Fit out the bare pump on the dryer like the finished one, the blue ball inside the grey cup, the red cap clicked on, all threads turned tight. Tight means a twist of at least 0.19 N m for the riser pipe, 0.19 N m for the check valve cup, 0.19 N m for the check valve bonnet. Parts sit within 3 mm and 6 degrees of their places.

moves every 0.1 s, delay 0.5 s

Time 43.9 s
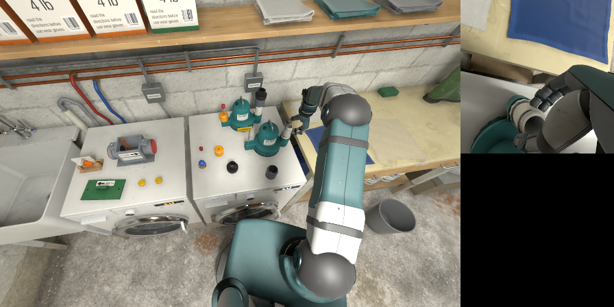C558 R581683409446580526572560466044t516516624i521572625m504576625e569576329 E515558

R494500501500518500500t499498500i499503500m500503500
Rt499496500i499505500m500505500
Rt499492500i499510500m500509500
Rt499494500i499511500m500507500
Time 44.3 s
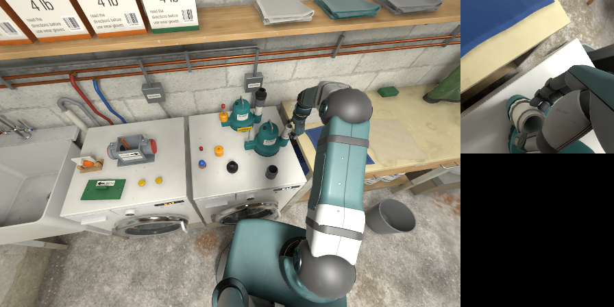C558 R580683408482580557524560424043t517516624i522572625m505576626e566572328 E515558

R500500500501500500500t499497500i500509500
Ri500503500
R501500500500495500500i500499500
R502500501500486500500
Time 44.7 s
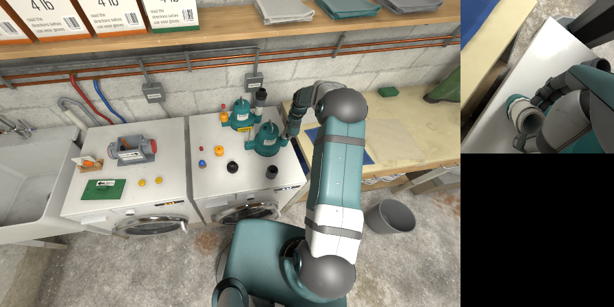C558 R579683407499580560501560420049t517514624i521576625m505578626e564572328 E515558

R504500501500474500500
R505500502500463500500
R506500503500454500500
R506500505500446500500
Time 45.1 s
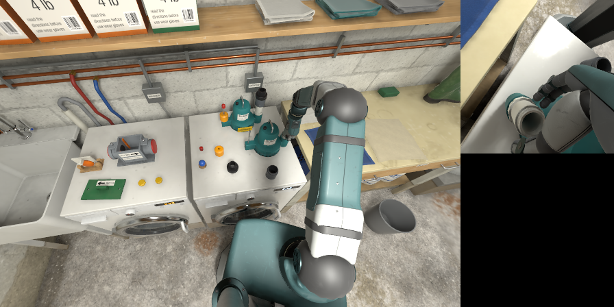C558 R579683407499580560501560420063t516508624i521587625m505585626e564572328 E515558

R505500506500441500500
R503500507500440500500
R501500508500439500500
R500500508500439500500
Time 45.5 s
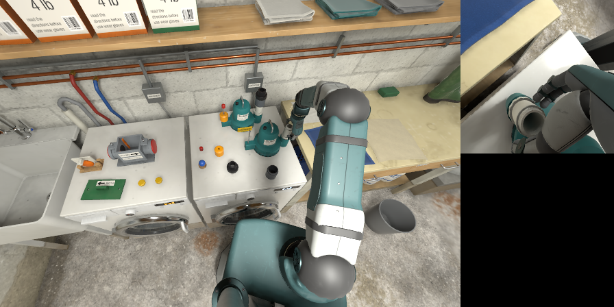C558 R580683408474580554535560428062t515508624i521585625m505585626e567573328 E515558

R498500508500440500500
R497500507501440500500
R495500506501440500500
R493500505500439500500
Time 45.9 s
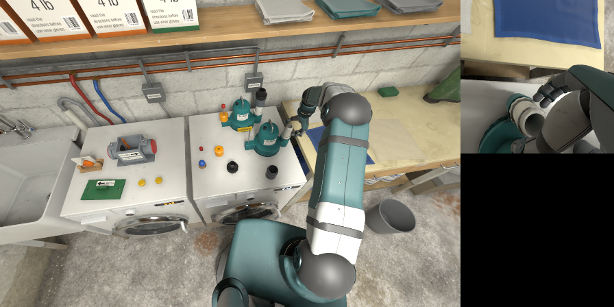C558 R580683409444580523574560469062t515508624i521585625m505585626e569577329 E515558

R492500503500439500500
R492501502500440500500
R493500500500444500500
R493500499500449500500
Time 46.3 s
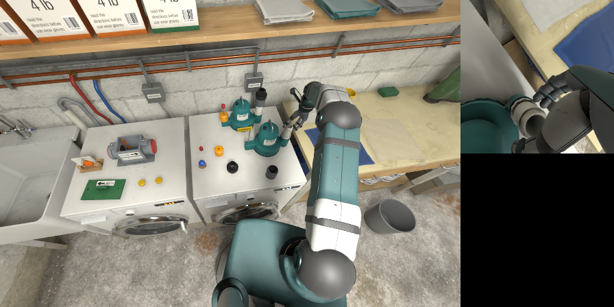C558 R580683410447580471570560537062t515508624i521585625m505585626e570586333 E515558

R495500498500460500500
R497500498500470500500t500502500i500498500m500499500
R499500499500487500500t500513500i500487500m500488500
R501500500500506500500
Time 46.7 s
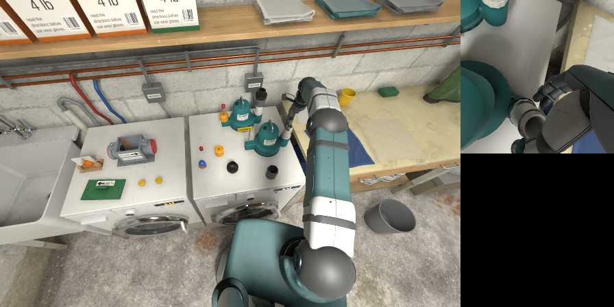C558 R578683411488580441516560578062t515508624i521585625m505585626e568595336 E515558

R504500501500524500500t500511500i500489500m500488499
R505500502500537500500t500501499i500503500m500503499
R507501502500548500500t501507499i500501500m500501499
R508501500500555500500t502514498i500496499m500499499
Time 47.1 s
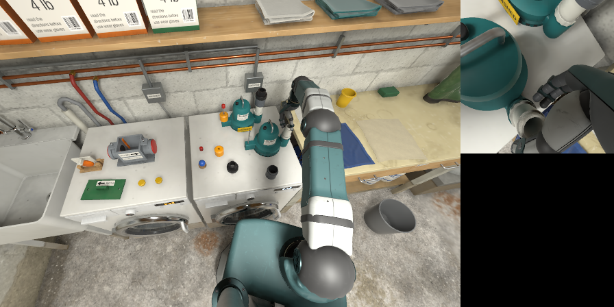C558 R577683410524580445468560573061t515509624i521585625m505585626e565595336 E515558

R508500498500559500500t502515498i500494499
R507500497500560500500t502517497i500491498m500494499
R506500496500561500500t502516498i500490499m500493499
R505500494500560500500
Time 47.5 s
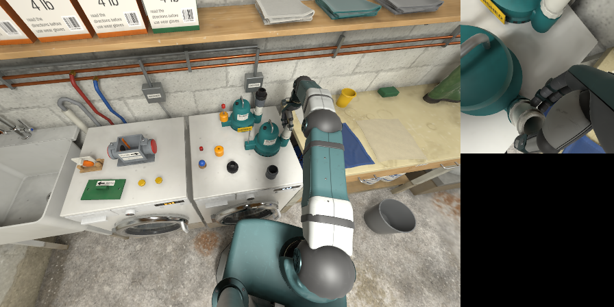C558 R578683411508580440489560579046t514514625i521574625m505576626e566596336 E515558

R504501493500560500500m500492499
R502501492499561500500
R499501491499561500500
R497501491499560500500
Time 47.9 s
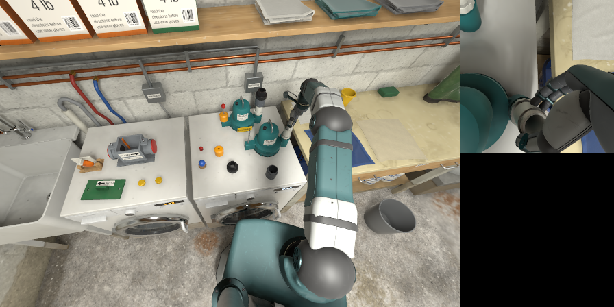C558 R579683410461580454551560561044t514517624i521575625m504578625e570590334 E515558

R495501492499561500500
R493501493499561500500
R492501495500557500500
R492501496500550500500t501515497i499491498m500493498
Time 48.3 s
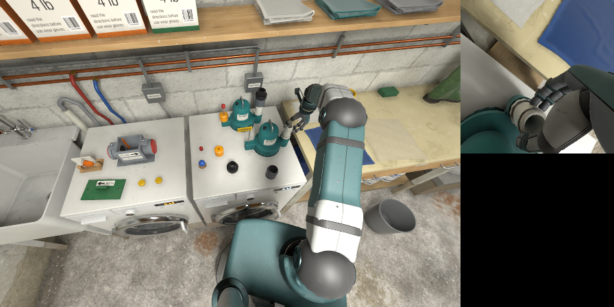C558 R580683410440580501580560500044t514517624i522574625m504578625e570580331 E515558

R492501498499540500500t500507499i499496499m500497499
R494501500499529500500t499500500i500501500m500501500
R496501500500518500500t499498500i500503500m500504500
Rt499496500i500505500m500506500
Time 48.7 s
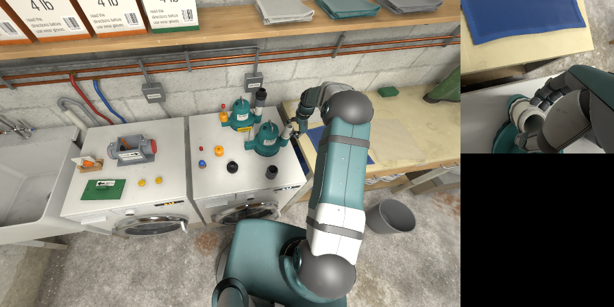C558 R580683408462580547550560438044t515517624i522574626m505577626e567573328 E515558

R498500501t499492500i500511500m500508500
Ri499510500m500505500
Rt500496500i499505500
hold
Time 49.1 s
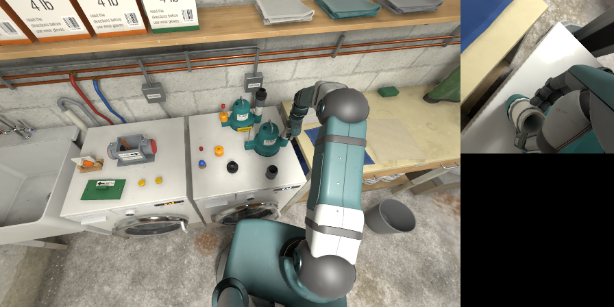C558 R579683407495580560506560420045t516516625i522575625m505577625e564572328 E515558

R501500500500498500500t500501500
R502500500500491500500i500499500
R503500501500481500500
R504500502500469500500
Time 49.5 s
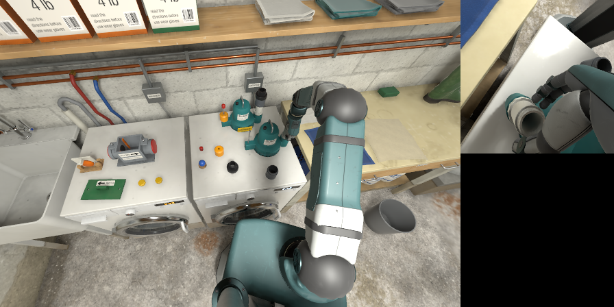C558 R579683407499580560501560420061t515509625i522585626m504584625e564572328 E515558

R505500502500458500500
R506500504500449500500
R506500505500443500500
R504500507500440500500
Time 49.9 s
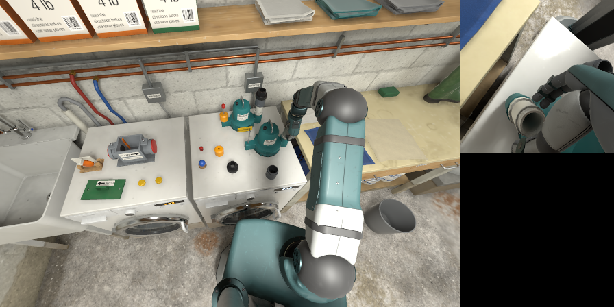C558 R579683407496580560505560420062t515508625i521585625m504585625e564572328 E515558

R503500508500440500500
R501500508501440500500
R499500508501440500500
R497500507500440500500
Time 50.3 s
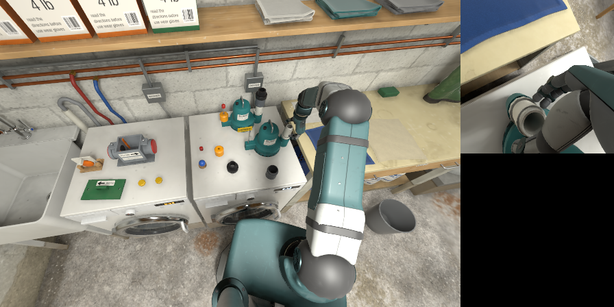C558 R580683408459580544554560441061t515509625i521585625m504585625e568575328 E515558

R495500507500440500500
R494500506500439500500
R493500504500440500500
R492500502500439500500
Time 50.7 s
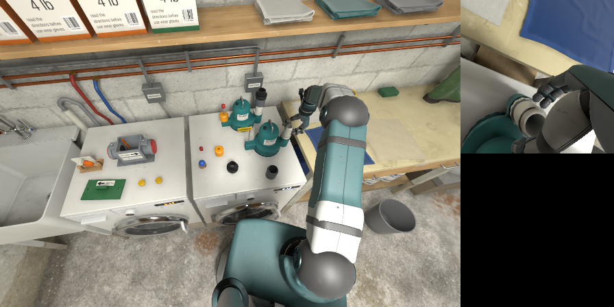C558 R580683410440580503580560495061t515509625i521585625m504585625e570580330 E515558

R492500501500441500500
R493500499500447500500
R495500498500454500500
R496500498500465500500
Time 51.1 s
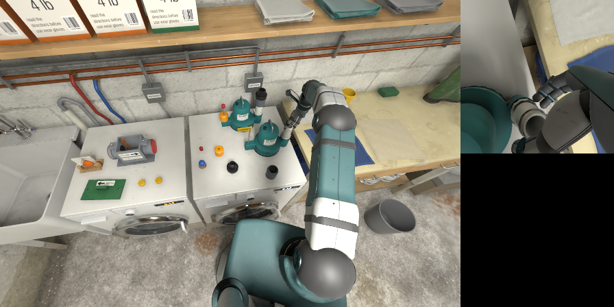C558 R579683411459580456554560558061t515509625i521585625m504585625e570590334 E515558

R497500499500478500500t500506500i500493500m500493500
R500500500500496500500t500511500i500488500m500488500
R503500501500514500500t500511500i500488500m500488500
R505500501500529500500t500500499i500501500m500501500
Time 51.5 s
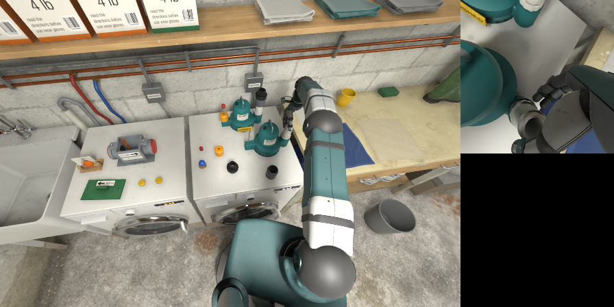C558 R578683411506580440493560579061t515509625i521585625m504585625e566596336 E515558

R505501501500539500500t501506499i500500499m500502499
R506501501500547500500t502514498i500495499m500499499
R507500500500553500500t502521497i500488498m500495499
R508499499500555500500m500495499
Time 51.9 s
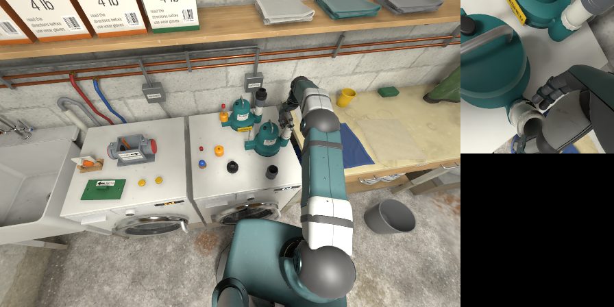C558 R577683410525580445467560573051t515512625i521579626m505579625e565596336 E515558

R507500497500556500500t502523495i499487497m500490498
R506500496500555500500m500489498
R505500494500556500500
R504500493499556500500
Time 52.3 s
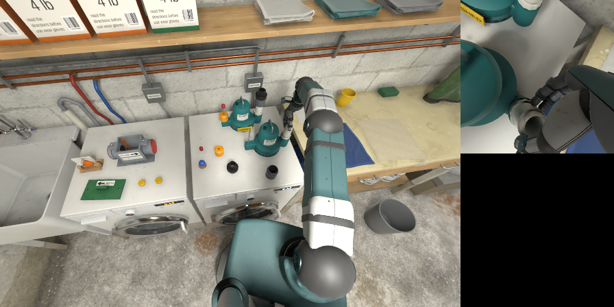C558 R578683410494580440508560579046t514515624i521575625m505577625e567596336 E515558

R502500492499556500500i499487497
R500501491499555500500
R498501492499553500500
R497500493499543500500
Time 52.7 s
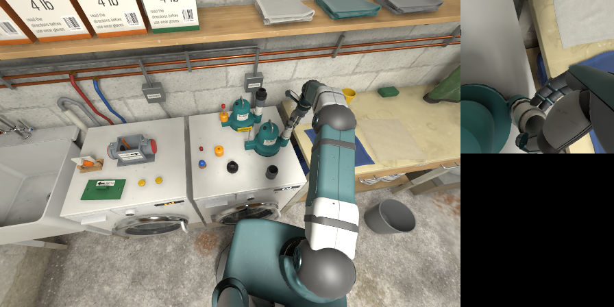C558 R580683410449580468568560543043t514517624i521573625m504577625e570585332 E515558

R496500495499533500500
R496501496499528500500
R495501496499528500500
R495500497500527500500
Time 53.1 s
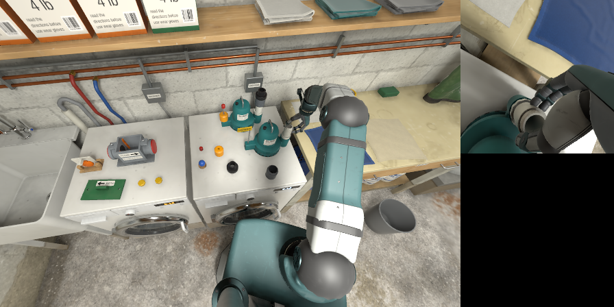C558 R580683409441580510579560489043t515517624i521574625m504577625e570579330 E515558

R495500497500527500500
R494500497500527500500
R494501498500528500500
R493501498500528500500
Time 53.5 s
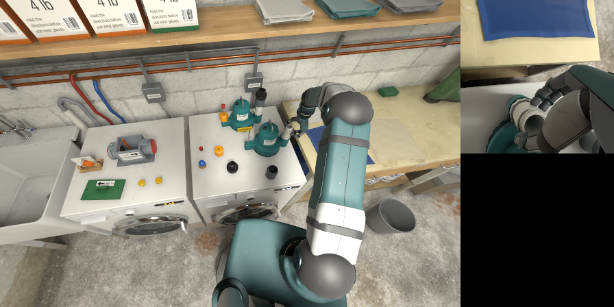C558 R580683408454580539561560449043t516517624i521574625m504577625e568574328 E515558

R493501499500527500500
R493501499500523500500
R493501500500517500500
R494501500500510500500
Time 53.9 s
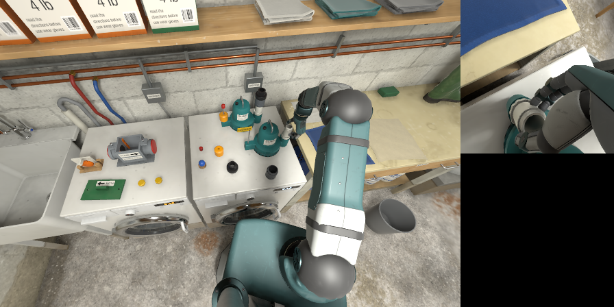C558 R580683408475580555533560427043t515517624i522573625m505577626e566572328 E515558

R495501501t506523495
hold
hold
Rt505517497i498492498m499492498
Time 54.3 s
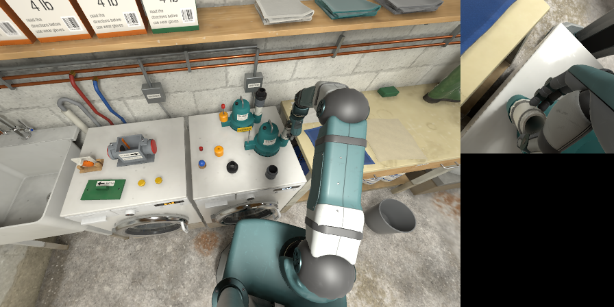C558 R580683407494580560508560420043t512517624i522573625m505577625e564572328 E515558

Rt501505500i499498500m500498500
Rt500499500i500501500m500501500
Rt500497500i500504500m500504500
Rt500495500i500507500m500506500
Rt501492500i499511500m500507500
Rt502494500i498511500m499505500
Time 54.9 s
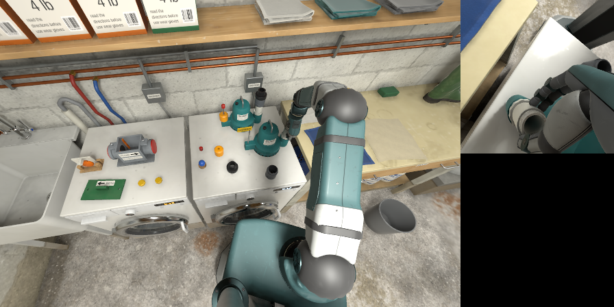C558 R579683407499580559501559420043t512516624i522572625m505577625e564572328 E515558

Rt503498500i499506500
R501499500i499501500
hold
hold
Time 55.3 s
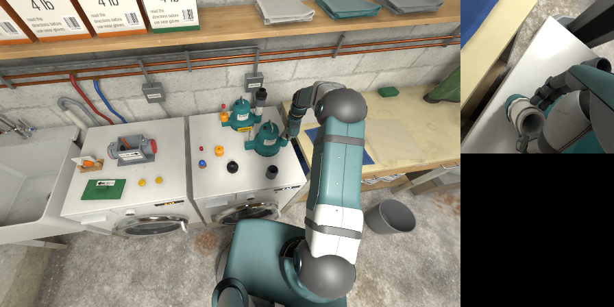C558 R579683407499580560501560420050t512513624i523577625m505580625e564572328 E515558

hold
hold
R500495501
R500489500
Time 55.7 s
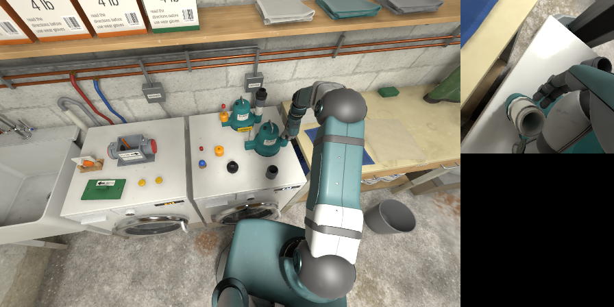C558 R579683407499580560501560420062t514508624i521586625m504585625e564572328 E515558

R500479499500499500500
R499473498501497500500t500495500i500505500m500505500
R498474494503490499500t500492500i500508500m500508500
R495482487505482499500
R492493479509471497500
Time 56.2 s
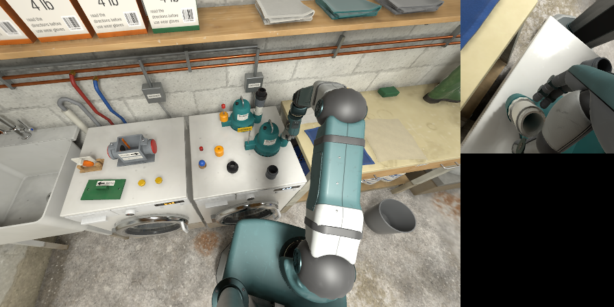C558 R579683408499580560501560420062t515509624i521585625m504585625e564572328 E515558

R489502472511462494500
R487506468512457492500m500501500
R486507467512455489500
R486508466511454486500
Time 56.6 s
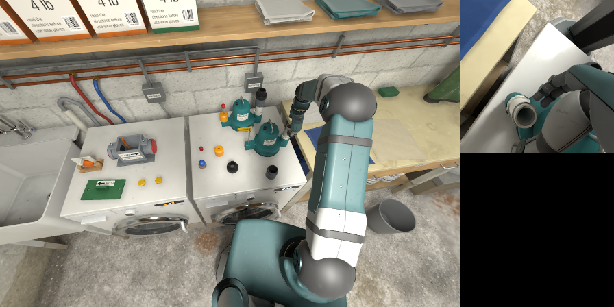C558 R578672406494578562509562422073t515503624i521591625m504591625e563562322 E515558

R485508466511454484500
R485507467511455481500
R485507467511455479500
R485508467510456477500
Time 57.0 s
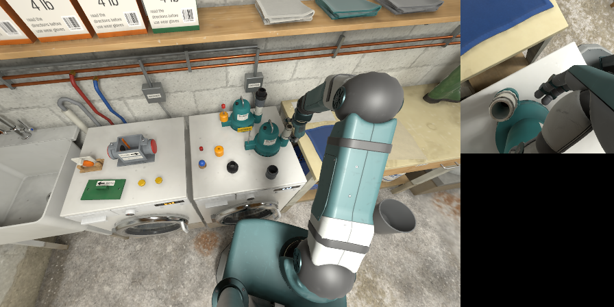C558 R573672396469571564546570445077t515501624i521593625m504593625e562553314 E515558

R484510467509457475500
R483513467509458474500
R483516467509461473500
R485520471508469477500
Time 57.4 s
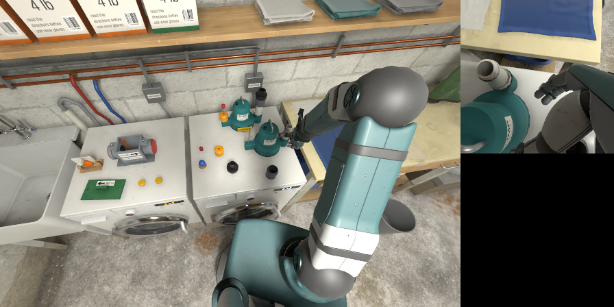C558 R566675379447572544583556509078t515501624i521593625m504593625e561546307 E515558

R488523475506477483500
R492521483503486490500
R495516490501494495500
R498509496
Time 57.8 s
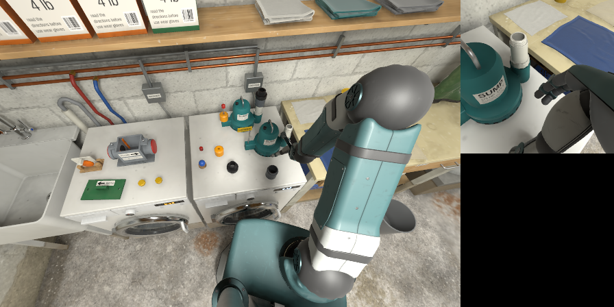C558 R560680366453585525577525559078t515501624i521593625m504593625e560546307 E515558

R499503499500500500500
hold
hold
R500500500
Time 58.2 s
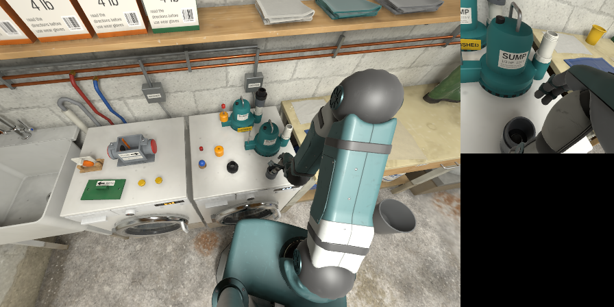C558 R557689355469593519554501584078t515501624i521593625m504593625e559553314 E515558

hold
hold
R499500500
hold
hold
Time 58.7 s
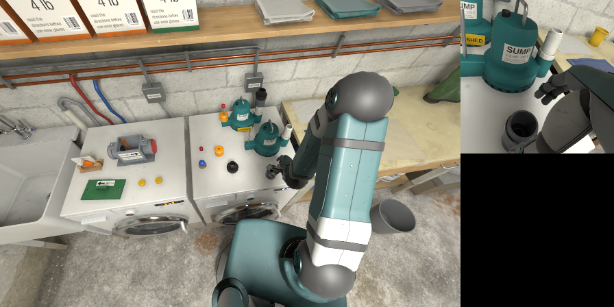C558 R556691354470594519553500585078t515501624i521593625m504593625e559555316 E515558

hold
R500504502
R501510505500500500500
R501519507
R500525507
R500527504
R500524502
R501517500
R501510499
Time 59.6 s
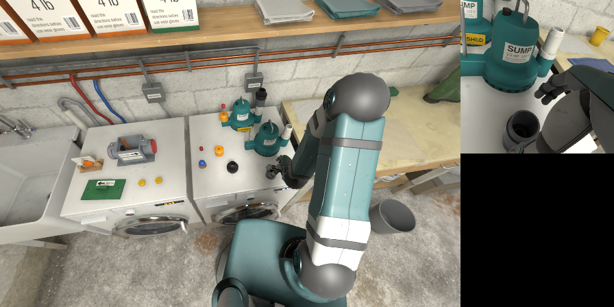C558 R556693355470593519553500585078t515501624i521593625m504593625e559557318 E515558

hold
R500501500
Rt500507500i500492500m500494500
Rt500513500i500486500m500488500
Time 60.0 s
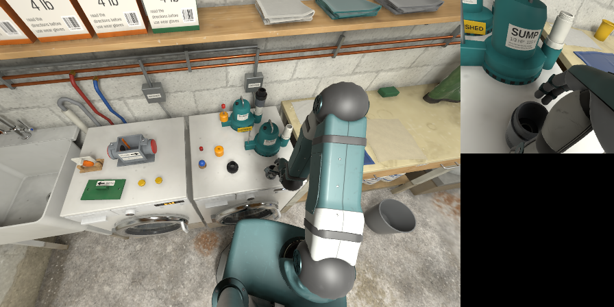C558 R556703357470593519553500585078t515501624i521593625m504593625e560567326 E515558

Ri500486500m500488500
Rt500511500i500494500m500488500
Rt500503500i500501500m500495500
Rt500499500i500499500m500499500
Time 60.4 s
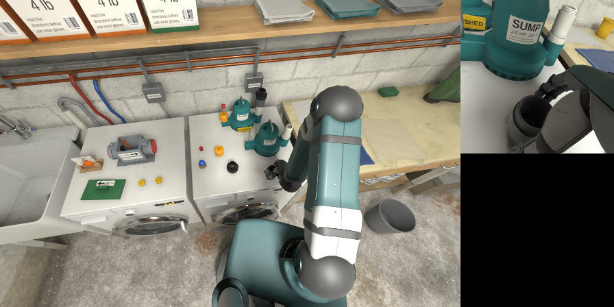C558 R556706357470593519553500585077t515501624i521593625m504593625e560570328 E515558

Rt501508499i500492500m500498499
Rt501519498i500486499m500494499
Rt502527495i499483497m500491498
Ri499484497
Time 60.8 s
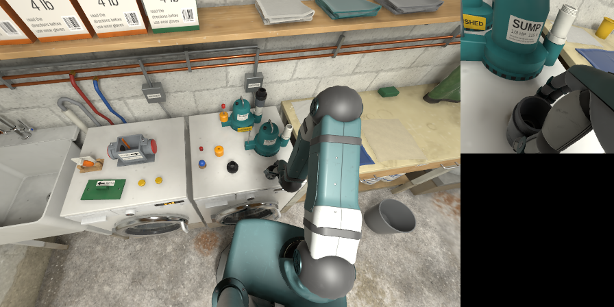C558 R556706357470593519553500585053t515512624i521580625m504580626e560570327 E515558

Rt502527495i499482497m500489498
Rm501490498
Rt502525495i500483497
R500499500t501523496i500485497m501492498
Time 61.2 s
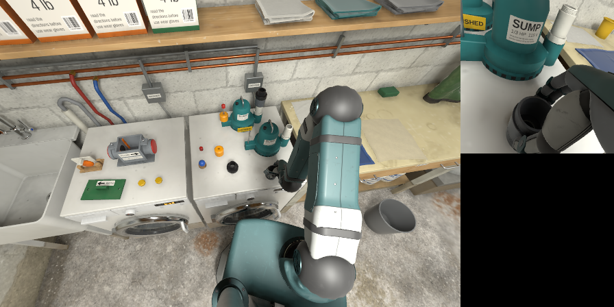C558 R556706357470593519553500585051t515513624i521578625m504579625e560570327 E515558

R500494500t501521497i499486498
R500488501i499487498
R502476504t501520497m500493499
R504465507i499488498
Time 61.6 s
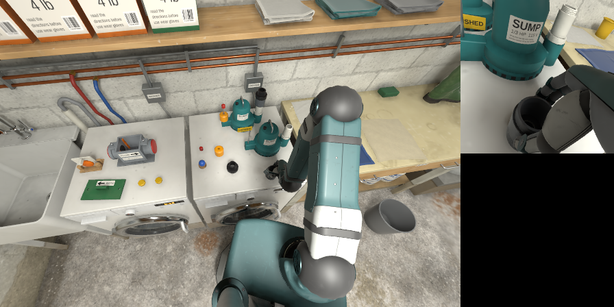C558 R556706357470593519553500585050t515513624i521578625m504578625e560570327 E515558

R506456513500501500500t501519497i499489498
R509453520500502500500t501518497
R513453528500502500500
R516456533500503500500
